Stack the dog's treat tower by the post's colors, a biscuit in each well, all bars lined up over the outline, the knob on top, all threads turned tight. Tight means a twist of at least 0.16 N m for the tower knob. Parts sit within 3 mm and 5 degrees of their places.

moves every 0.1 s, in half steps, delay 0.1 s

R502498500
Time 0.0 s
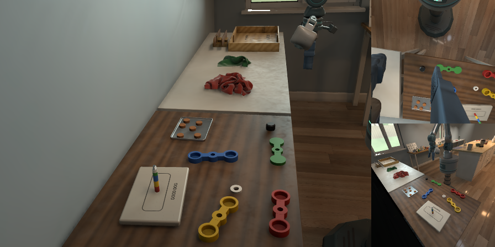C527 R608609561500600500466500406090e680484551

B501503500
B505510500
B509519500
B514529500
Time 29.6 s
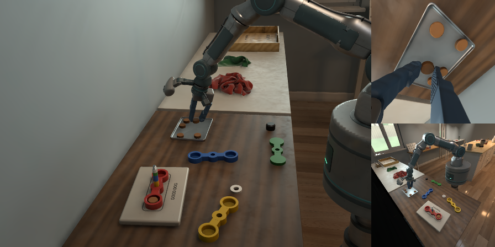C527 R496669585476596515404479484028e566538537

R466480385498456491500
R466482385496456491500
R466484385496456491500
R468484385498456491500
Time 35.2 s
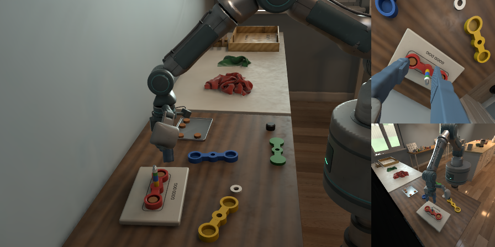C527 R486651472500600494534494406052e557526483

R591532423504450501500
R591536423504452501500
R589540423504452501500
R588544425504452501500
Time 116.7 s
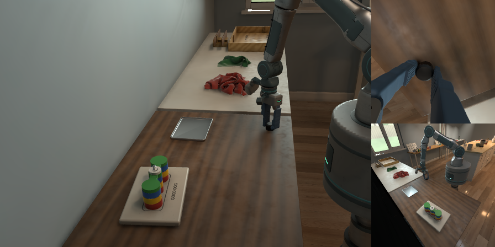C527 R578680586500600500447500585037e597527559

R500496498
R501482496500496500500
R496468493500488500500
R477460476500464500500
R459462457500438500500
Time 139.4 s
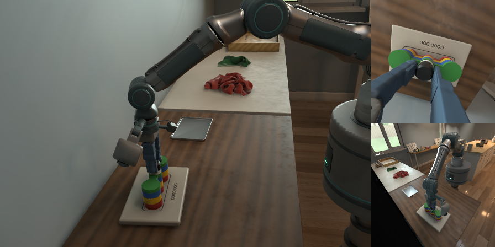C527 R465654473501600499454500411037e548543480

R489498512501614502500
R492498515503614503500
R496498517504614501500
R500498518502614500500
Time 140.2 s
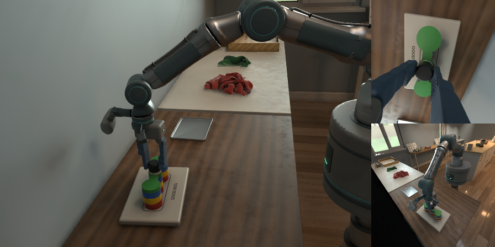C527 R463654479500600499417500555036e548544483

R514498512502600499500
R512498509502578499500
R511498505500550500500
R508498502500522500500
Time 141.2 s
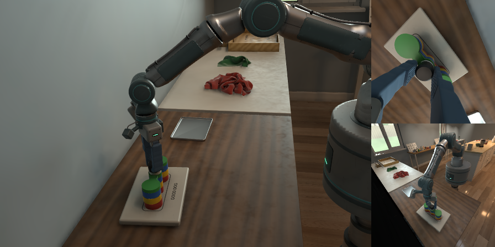C527 R465654481500600500454500589037e548542484

hold
hold
hold
R502496500500492500500
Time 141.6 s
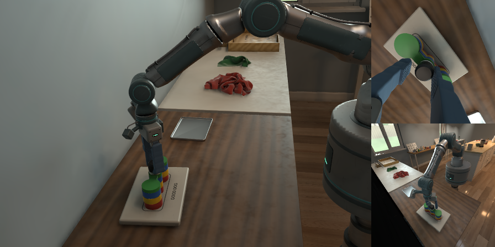C527 R465654481500600500454500589049e548542484

R497496503500482500500
R492496500500456500500
R489498493500420500500
R491498487500396500500
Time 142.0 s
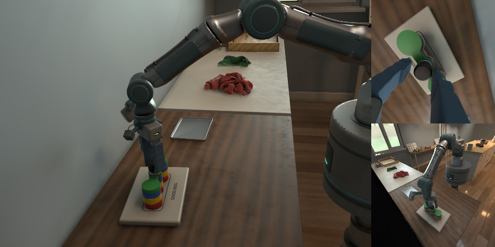C527 R463654480500600500428500569049e547545484

R492496484500388502500
R496496481498388501500
R501496480498388500500
R505498481500388500500
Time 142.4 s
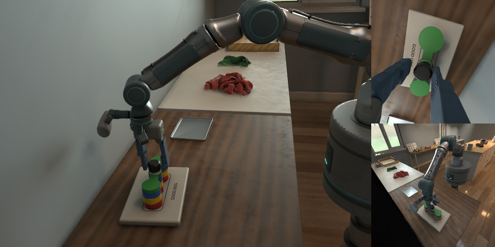C527 R462654476501600500400500494049e547547482

R509496480500388500500
R514496483498388500500
R518496486498388500500
R521498491498388500500
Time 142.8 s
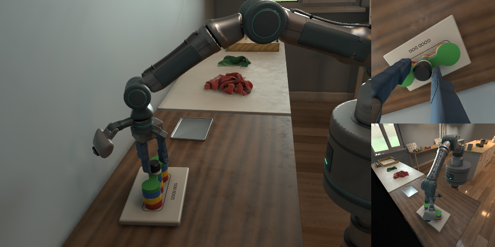C527 R464654472501600500437501422049e548545479

R521496491498388500500
R524496495498388500500
R525496500500388500500
R523496506500388500500
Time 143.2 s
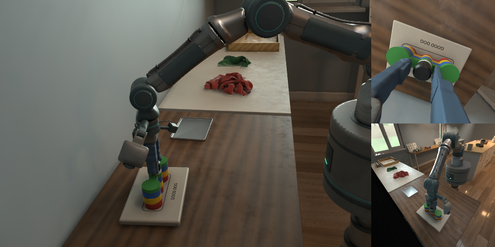C527 R468654471500600500514500401049e550540479

R522498510500388500500
R519496515498388500500
R519496517500388498500
R514498520500388498500
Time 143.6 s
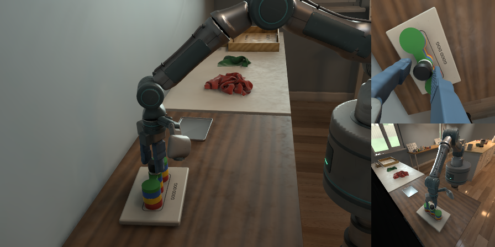C527 R472654474500600500583500444049e551537480

R509496521500386498500
R505496520500402500500
R501496515500430500500
R500498508500460500500
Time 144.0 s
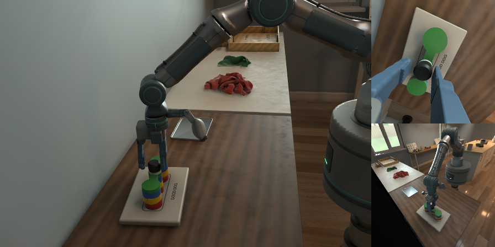C527 R472654477500600500599500513049e551536482

hold
hold
hold
R502496500500500500477
hold
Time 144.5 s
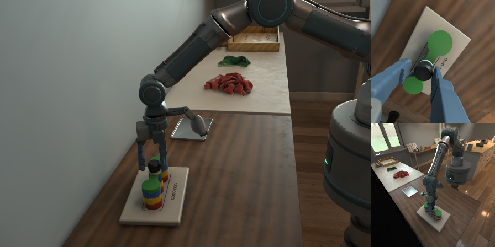C527 R472654478500600500599500517049e551536482

hold
hold
hold
hold
R506496499500512500500
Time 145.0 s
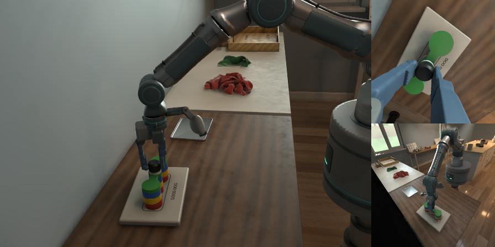C527 R472654477500600500599500517037e551536482

R503496495500534500500
R502496490500564500500
R499496487500592500500
R497496485500606500500
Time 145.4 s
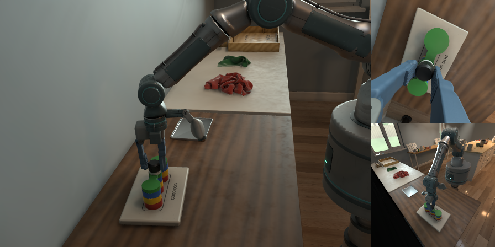C527 R472654475500600501596500474037e551537481

R493496486500610502500
R491496487500612502500
R488496491500612502500
R487496495500612502500
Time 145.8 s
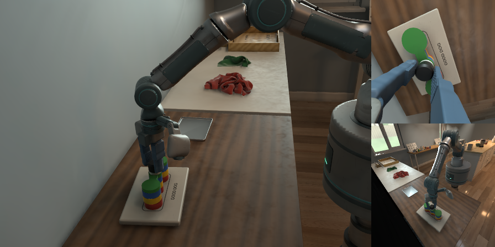C527 R470654473501600500555500417037e550540480

R486496497501612502500
R485496501501612502500
R486496505501612502500
R488496507501612502500
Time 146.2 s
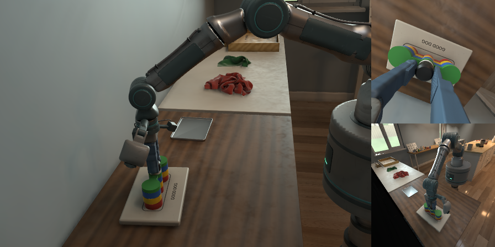C527 R466654472501600499476500403037e548543480

R489496512503612503500
R492496515504612501500
R494496515502612500500
R498496516502612500500
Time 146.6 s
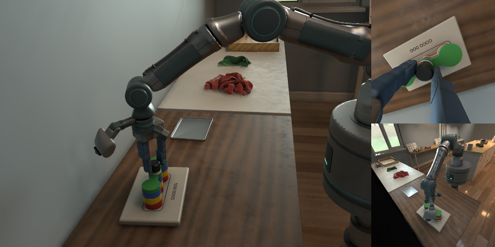C527 R463654474500600499413500451037e547545481

R502496517502612500500
R506496518502612499500
R508496516502614499500
R513496515502614499500
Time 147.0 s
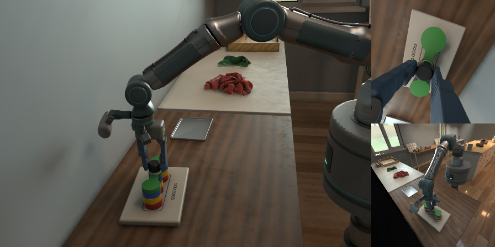C527 R463654478499600499408500540038e547545483

R517496514500614498500
R518496512500604500500
R518496509500582500500
R515496506500552498500
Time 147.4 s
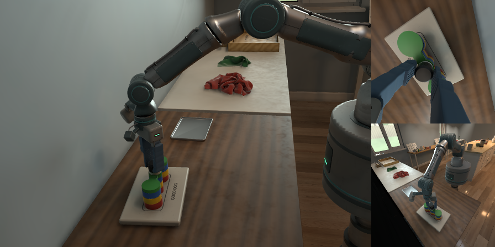C527 R465654481499600500452500588037e548542484

R510496502500526498500
hold
hold
R504496501500502500533
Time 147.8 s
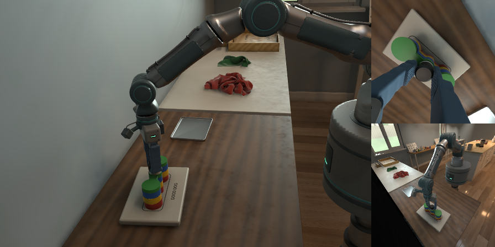C527 R466654481500600500467500594037e548542484

hold
hold
hold
R504496499
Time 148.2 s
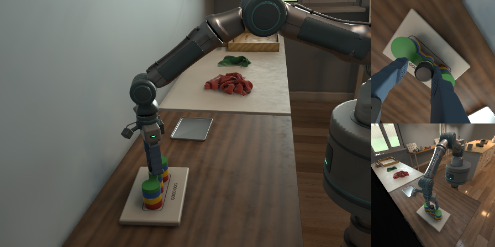C527 R466654481500600500468500595070e548542484

hold
R504494499
R503484503
R503470503
R507454504500500502500
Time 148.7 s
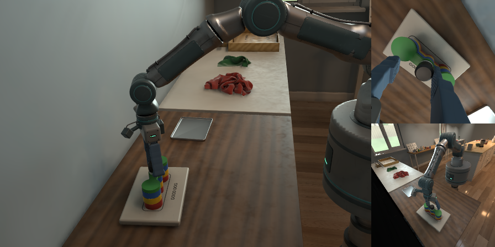C527 R466652481500600500468500595070e549540484

R516446504499500504500
R538434503498498508500
R564428501499498512500
R580428501500500516500
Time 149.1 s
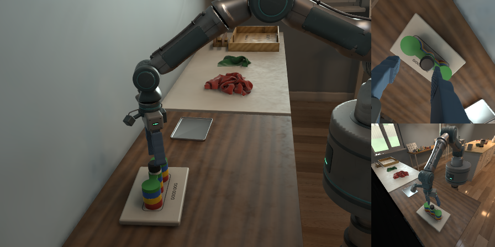C527 R471641482496600500467499594070e558525485

R586436500500500516500
R584448502499500514500
R576462502499500512500
R557484503500500510500
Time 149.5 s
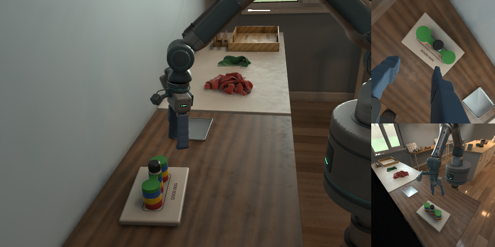C527 R488629482483599499468495595070e575505485

R537500501501500506500
R518506500500500502500
hold
hold
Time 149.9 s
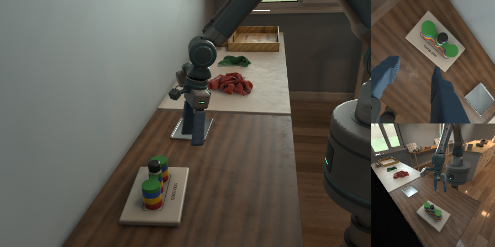C527 R495629482479598499468494595070e579502485

hold
hold
hold
hold
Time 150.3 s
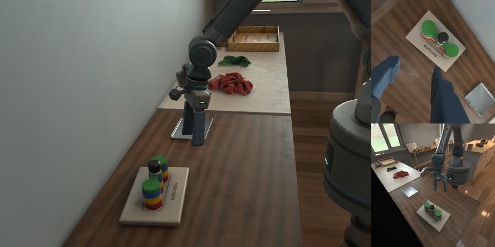C527 R495629482479598499468494595070e579502485

hold
hold
hold
hold
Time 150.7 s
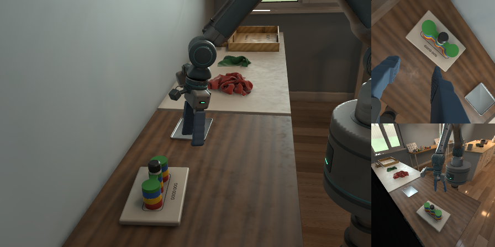C527 R495629482479598499468494595070e579502485

done
